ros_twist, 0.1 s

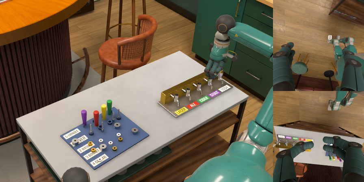R 325 -390 423, 0 0 -100, 0 100 0, 22, tips 0 -20 130, 12 18 131, -12 18 131. L 271 421 309, 0 -1 -100, 0 -100 1, 126, tips 0 75 145, 12 -74 147, -12 -74 147. Base. Camera -231 813 1335, 49 -61 -62, -76 -65 4

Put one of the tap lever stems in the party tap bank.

right_twist: {linear: {x: 0.000, y: 0.000, z: 0.000}, angular: {x: 0.00, y: 0.00, z: 0.00}}
right_gripper: {position: 0.021}
right_thumb: {thumb_x: 0.000, thumb_y: 0.000, thumb_z: 0.000}
right_index: {index_x: 0.000, index_y: 0.000, index_z: 0.000}
right_middle: {middle_x: 0.000, middle_y: 0.000, middle_z: 0.000}
left_twist: {linear: {x: 0.000, y: 0.000, z: 0.000}, angular: {x: 0.00, y: 0.00, z: 0.00}}
left_gripper: {position: 0.126}
left_thumb: {thumb_x: 0.000, thumb_y: 0.000, thumb_z: 0.000}
left_index: {index_x: 0.000, index_y: 0.000, index_z: 0.000}
left_middle: {middle_x: 0.000, middle_y: 0.000, middle_z: 0.000}
cmd_vel: {linear: {x: 0.202, y: 0.003}, angular: {z: -0.26}}
